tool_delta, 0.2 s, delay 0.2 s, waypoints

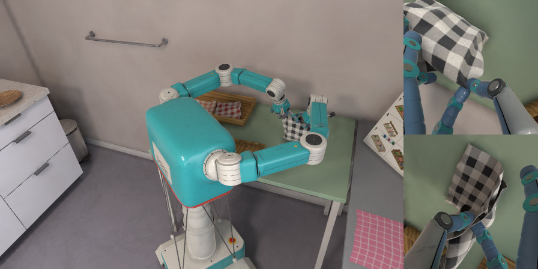R 444 960 1217, 4 90 43, -79 29 -55, 0, tips 0 -4 122, 76 0 122, 0 6 121, -75 0 122. L 336 932 1266, 31 92 24, -66 39 -64, 0, tips 0 2 121, 75 0 122, 0 -10 121, -75 0 122. Base. Camera 1095, -6 62 78, 100 9 0

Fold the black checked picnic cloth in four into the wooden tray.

R511525511499500500500t500516489i499500500m500480486r500500500 L503529512502500500500t500483486i500500499m500527480r498500500 B500500500
